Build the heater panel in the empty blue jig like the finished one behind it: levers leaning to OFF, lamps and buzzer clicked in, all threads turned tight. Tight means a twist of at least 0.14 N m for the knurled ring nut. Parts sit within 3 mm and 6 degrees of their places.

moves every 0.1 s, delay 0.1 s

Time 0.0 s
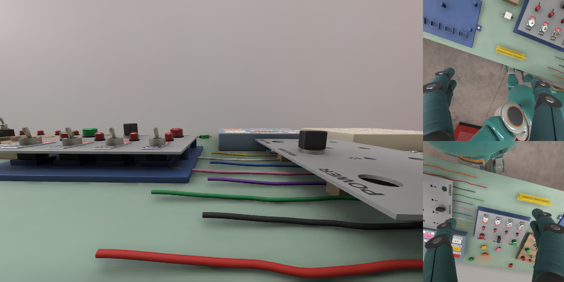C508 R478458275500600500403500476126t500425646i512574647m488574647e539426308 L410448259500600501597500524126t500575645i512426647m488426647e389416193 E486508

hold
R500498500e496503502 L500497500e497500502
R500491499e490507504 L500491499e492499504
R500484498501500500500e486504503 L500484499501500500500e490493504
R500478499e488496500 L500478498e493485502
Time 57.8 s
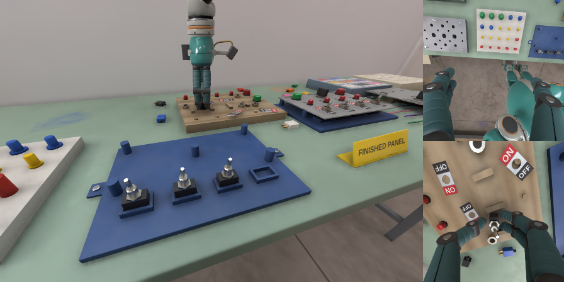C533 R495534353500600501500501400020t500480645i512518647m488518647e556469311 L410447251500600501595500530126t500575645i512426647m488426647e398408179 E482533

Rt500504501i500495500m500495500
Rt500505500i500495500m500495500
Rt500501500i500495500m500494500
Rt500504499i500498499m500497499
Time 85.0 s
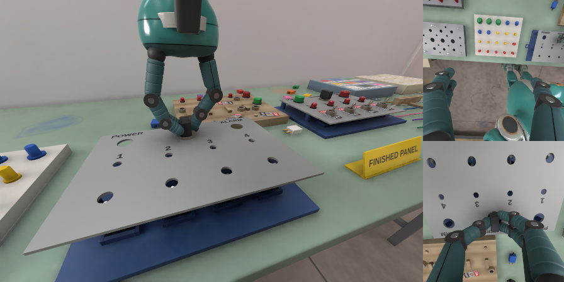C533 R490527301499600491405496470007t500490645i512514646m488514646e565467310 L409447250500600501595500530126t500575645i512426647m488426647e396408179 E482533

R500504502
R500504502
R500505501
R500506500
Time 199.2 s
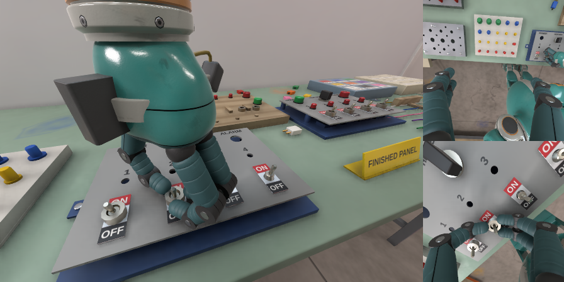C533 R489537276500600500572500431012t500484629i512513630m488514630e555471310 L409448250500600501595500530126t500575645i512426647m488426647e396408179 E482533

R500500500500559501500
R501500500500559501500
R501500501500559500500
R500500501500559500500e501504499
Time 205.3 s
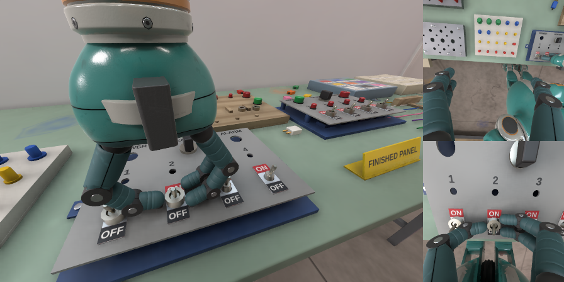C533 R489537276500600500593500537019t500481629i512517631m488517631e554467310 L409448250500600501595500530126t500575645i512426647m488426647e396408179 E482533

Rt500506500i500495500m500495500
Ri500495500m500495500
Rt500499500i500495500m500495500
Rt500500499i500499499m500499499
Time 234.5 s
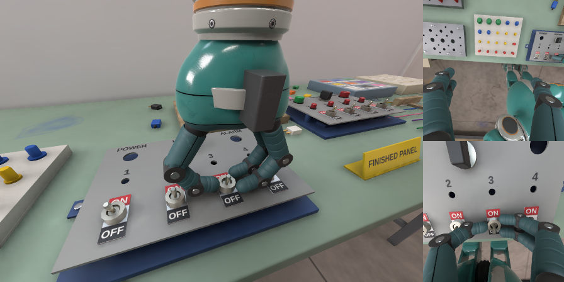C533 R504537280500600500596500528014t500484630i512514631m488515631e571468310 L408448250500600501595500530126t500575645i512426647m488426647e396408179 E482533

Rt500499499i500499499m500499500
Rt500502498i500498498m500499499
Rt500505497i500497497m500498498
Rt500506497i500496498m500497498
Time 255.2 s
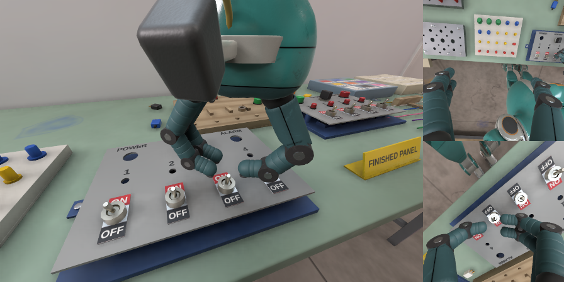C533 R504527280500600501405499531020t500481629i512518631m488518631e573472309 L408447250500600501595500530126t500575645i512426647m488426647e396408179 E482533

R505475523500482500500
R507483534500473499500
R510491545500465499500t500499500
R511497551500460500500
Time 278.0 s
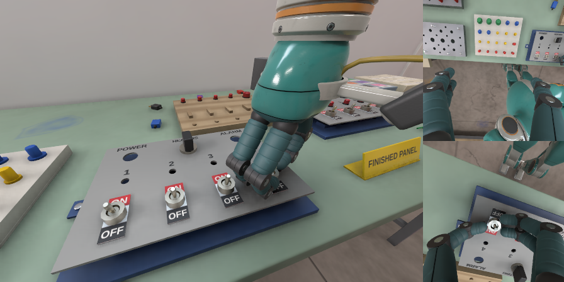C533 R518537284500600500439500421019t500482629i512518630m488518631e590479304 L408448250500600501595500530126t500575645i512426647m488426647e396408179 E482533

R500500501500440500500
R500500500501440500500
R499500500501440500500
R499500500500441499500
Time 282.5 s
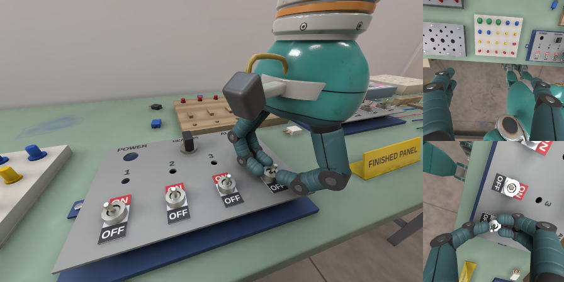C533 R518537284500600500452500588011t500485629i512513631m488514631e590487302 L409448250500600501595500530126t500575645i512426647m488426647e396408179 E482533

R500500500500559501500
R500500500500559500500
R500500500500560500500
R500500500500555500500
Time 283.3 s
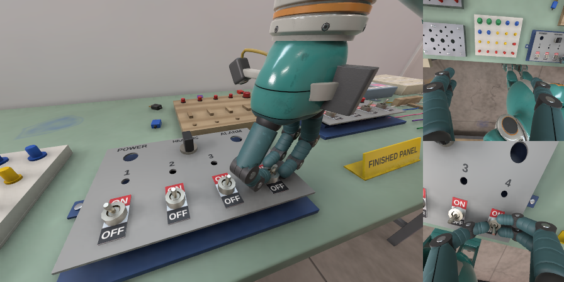C533 R518537284500600500583500555011t500485630i512512631m488514631e589494300 L408448250500600501595500530126t500575645i512426647m488426647e396408179 E482533

Rt500498500i500503500m500503500
Rt500496500i500504500m500505500
Rm500503500
Rt500498500i500502500m500502500
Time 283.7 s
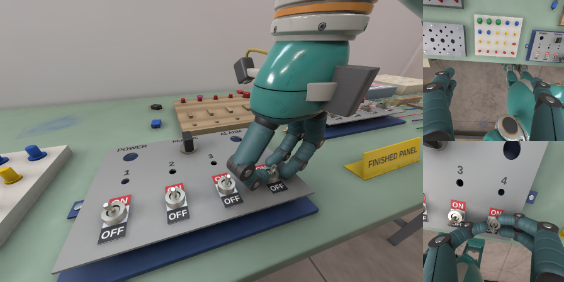C533 R518537284500600500584500554018t500482630i512516631m488517631e589494300 L409448250500600501595500530126t500575645i512426647m488426647e396408179 E482533

Ri500502500
R499500500500494500500
R500500500500481500500
R500500500500467500500
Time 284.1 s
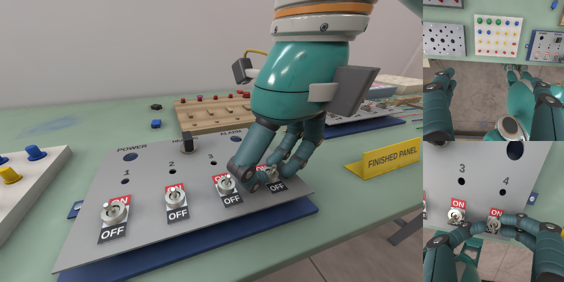C533 R518537284500600500576500565021t500481630i512518631m488518631e589493300 L409448250500600501595500530126t500575645i512426647m488426647e396408179 E482533

R500500500500453500500
R501500500500445500500t500501500
R501500500500442500500
R501500500500440500500
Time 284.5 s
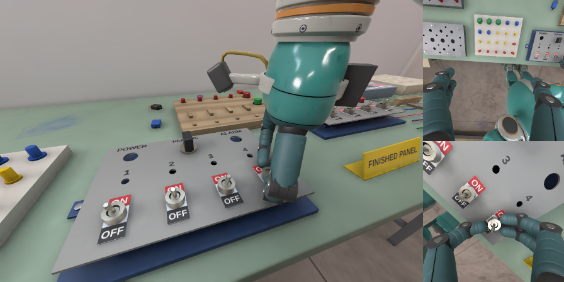C533 R518537284500600500509500600020t500481630i512518631m488518631e590489301 L409448250500600501595500530126t500575645i512426647m488426647e396408179 E482533

R500499500500440500500
R500499500500441499500
R501500500500442499500
R501500501500441500500
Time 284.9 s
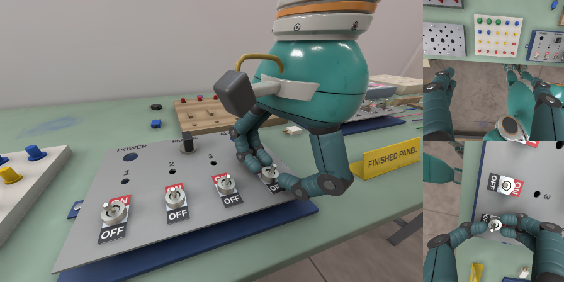C533 R519537284500600500428500569020t500481630i512518631m488518631e590485302 L408448250500600501595500530126t500575645i512426647m488426647e396408179 E482533

R500500501500440500500
R500500501500440500500
R500500501500441500500
R500500501500441500500
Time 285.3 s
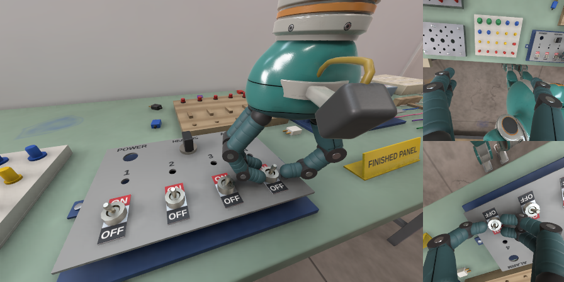C533 R519537284500600500401500486020t500481630i512518631m488518631e591482303 L408448250500600501595500530126t500575645i512426647m488426647e396408179 E482533

R500500501500441500500
R500500500501441499500
R499500500501440499500
R499500500500440500500
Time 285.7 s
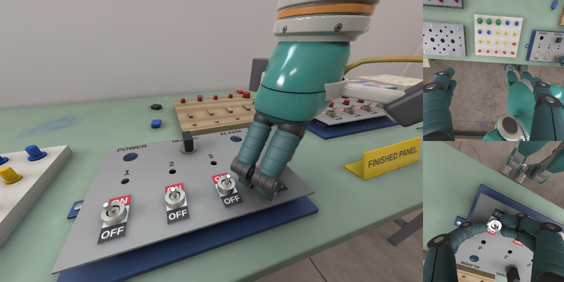C533 R518537284500600501449501414020t500481630i512518631m488518631e590479304 L409448250500600501595500530126t500575645i512426647m488426647e396408179 E482533

R500500500500440499500
R500500501500441499500
R499500500500440500500e498490502
R499500500500441500500
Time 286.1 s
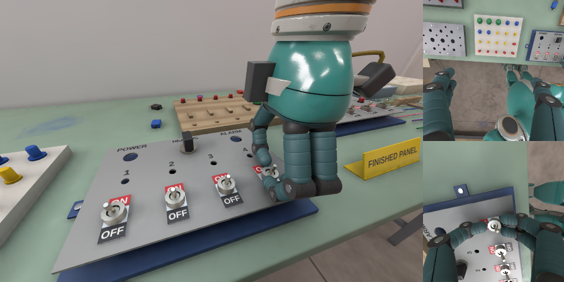C533 R518537285500600500536500407020t500481630i512518631m488518631e590476304 L409448250500600501595500530126t500575645i512426647m488426647e396408179 E482533

R499500500500441500500
R499500500500445500500
R500501499501454499500
R500501499501468499500
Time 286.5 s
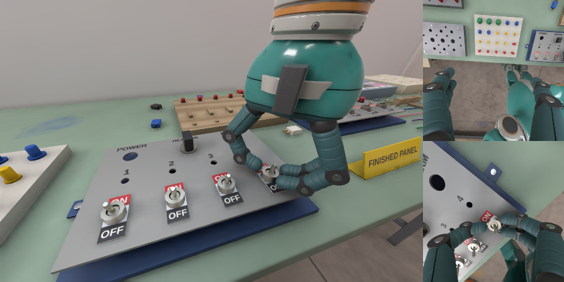C533 R518537284500600500592500461020t500481630i512518631m488518631e589473305 L409447250500600501595500530126t500575645i512426647m488426647e396408179 E482533

R500500500500485500500
hold
hold
R500500500500500500500t500502500i500497500m500497500
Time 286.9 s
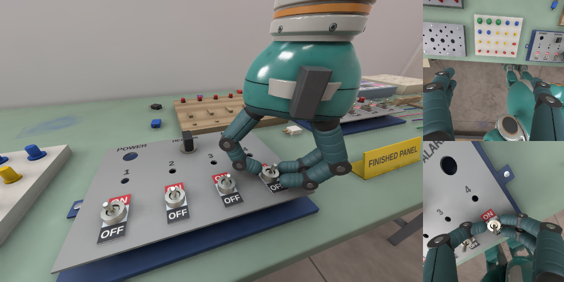C533 R518537284500600500596500474020t500481630i512518631m488518631e589473305 L409447250500600501595500530126t500575645i512426647m488426647e396408179 E482533

Rt500505500i500494500m500494500
hold
Rt500499499i500494499m500494499
Rt500501499i500498499m500498499
Rt500510494i500492495m500492495
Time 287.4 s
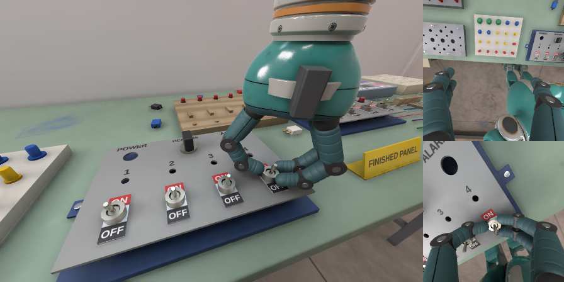C533 R518537284500600500597500474013t500483630i512512631m488513631e589473305 L409447250500600501595500530126t500575645i512426647m488426647e396408179 E482533

Rt500518488i500487491m500486491
Rt500521485i500484489m500483488
R500500500500501500500
R500500500500510500500t500521485i500482489m500481488
R500500500500523500500
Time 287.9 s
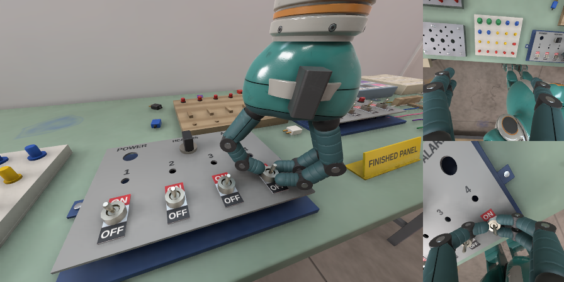C533 R518537284500600500596500472011t500485629i512512631m488513631e589473305 L409447250500600501595500530126t500575645i512426647m488426647e396408179 E482533

R500500500500538501500
R501500500500550501500
R501500501500556500500
R501500501499557500500
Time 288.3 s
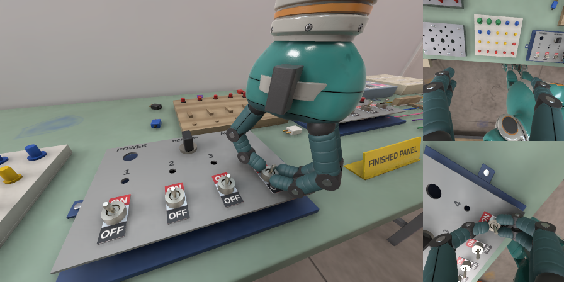C533 R518537284500600500561500421011t500485630i512512631m488513631e589475304 L409447250500600501595500530126t500575645i512426647m488426647e396408179 E482533

R501500501500557501500
R501500500500558501500
R501500500500558500500
R501500500500557500500e500503499
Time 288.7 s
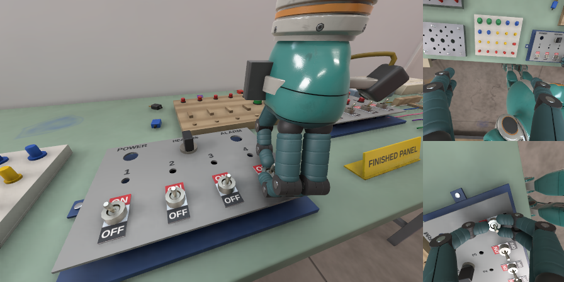C533 R518537285500600500479500402011t500485630i512512631m488513631e590479304 L409447250500600501595500530126t500575645i512426647m488426647e396408179 E482533

R501500500500547500500
R501500500500536500500
R501500500500530500500
R501500500500528500500
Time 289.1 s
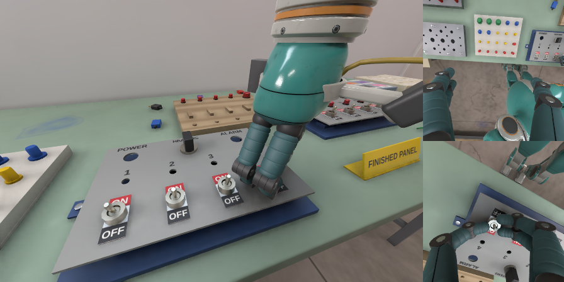C533 R519537284500600500424500435011t500485630i512512631m488513632e590480303 L409448250500600501595500530126t500575645i512426647m488426647e396408179 E482533

R501500500500527501500
R501500500500527501500
R501500500500528500500
R501500500500528500500
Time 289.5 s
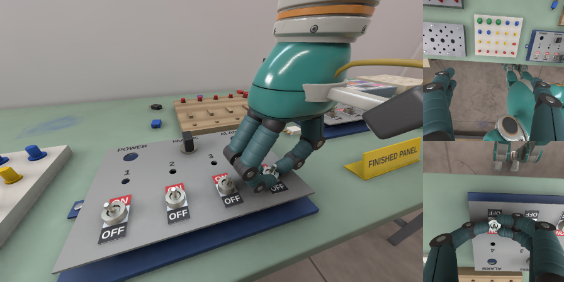C533 R519537284500600500404500471011t500485630i512512631m488513632e591482303 L409448250500600501595500530126t500575645i512426647m488426647e396408179 E482533

R501500500500528500500
R501500500500527500500
R501500500500522500500m500480486
R501500500500515500500
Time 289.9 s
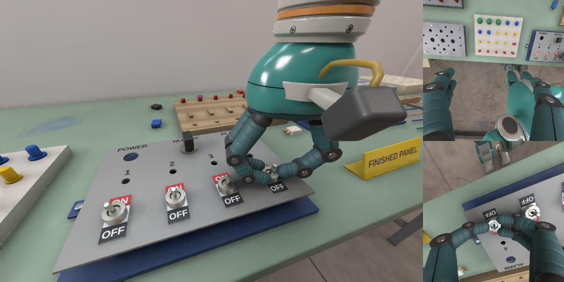C533 R519537284500600500401500511011t500485630i512512631m488513632e591483303 L409448250500600501595500530126t500575645i512426647m488426647e396408179 E482533

R501500500500510500500
R501500500500509500500
R501500500500510500500
R500500500500497500500
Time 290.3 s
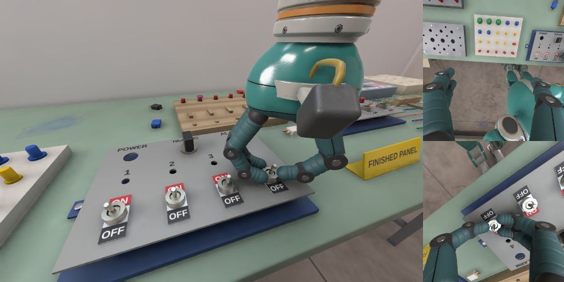C533 R519537284500600500404500527011t500485630i512512631m488513632e591484302 L409448250500600501595500530126t500575645i512426647m488426647e396408179 E482533

hold
hold
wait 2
Rt500512493i500489494m500488493
Rt500501500i500499500m500499500
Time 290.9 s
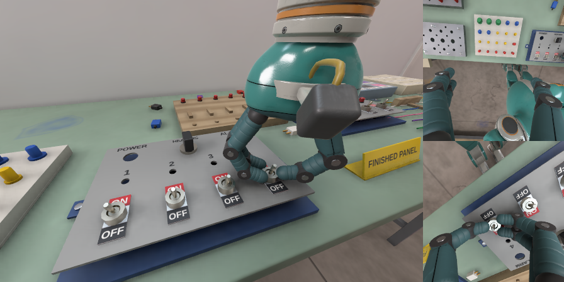C533 R518537284500600500403500523011t500485630i512513631m488513632e590484303 L409448250500600501595500530126t500575645i512426647m488426647e396408179 E482533

Rt500499500i500501500m500501500
Rt500497500i500503500m500503500
Rt500496500i500504500m500504500
Rt500496500i500505500m500505500
hold
Rt500499499m500501499
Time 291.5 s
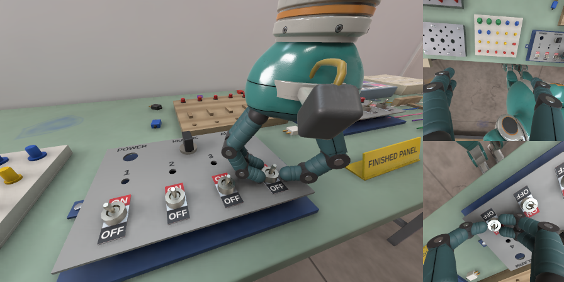C533 R518537284500600500403500523020t500481630i512517631m488518632e590484303 L408448250500600501595500530126t500575645i512426647m488426647e396408179 E482533

Rt500501500i500500499
Rt500501500
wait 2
R500495500
R500488500
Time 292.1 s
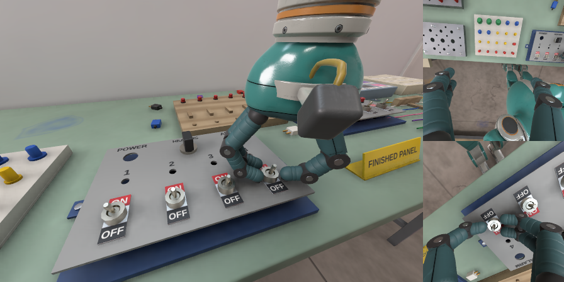C533 R518537284500600500403500523020t500481629i512518631m488518631e590483303 L409448250500600501595500530126t500575645i512426647m488426647e396408179 E482533

R500478500
R500470500
R500467500
R500469500
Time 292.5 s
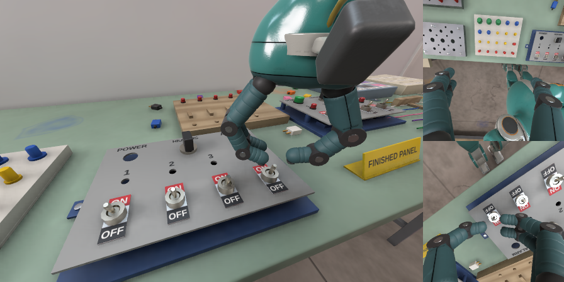C533 R518526284500600500403499523020t500481629i512518631m488518631e590476304 L409448250500600501595500530126t500575645i512426647m488426647e396408179 E482533

R500476500
R500484500
R500493500
R500498500
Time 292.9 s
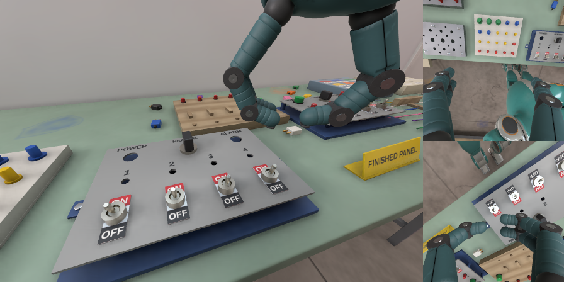C533 R519517284500600500403500523020t500481629i512518631m488518631e589472305 L409448250500600501595500530126t500575645i512426647m488426647e396408179 E482533

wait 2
Rt500498502i500502502m500502502
Rt500487511i500514511m500513510
Rt500468517i500534517m500534517
Rt500455514i500543514m500543514
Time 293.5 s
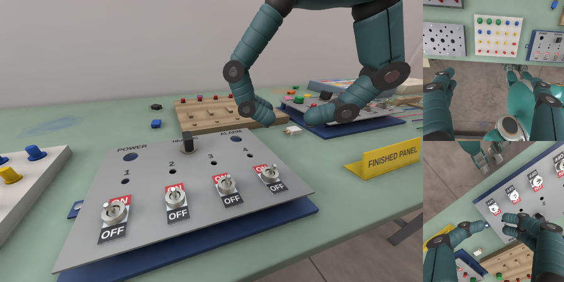C533 R519517284500600500403500523048t500467641i512533642m488532642e589472305 L409448250500600501595500530126t500575645i512426647m488426647e396408179 E482533

Rt500462506i500537505m500537505
Rt500474498m500522499
Ri500513498m500513498
hold
